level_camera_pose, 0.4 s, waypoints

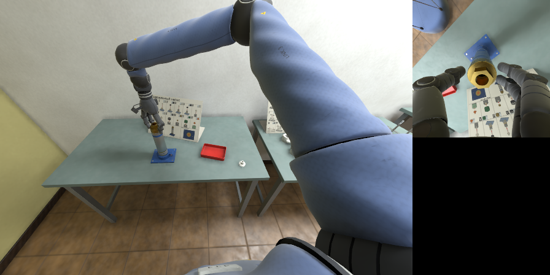R -283 464 612, 1 100 0, -76 1 65, 67, tips 0 -46 176, 15 44 178, -15 44 178. Base. Head -16 41. Camera 707, 0 66 75, 100 0 0
R429616403501600500424501565067t500500500i500500500m500500500 B500500500 E500500

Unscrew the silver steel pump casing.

R429621403500600499448501585067 E501500
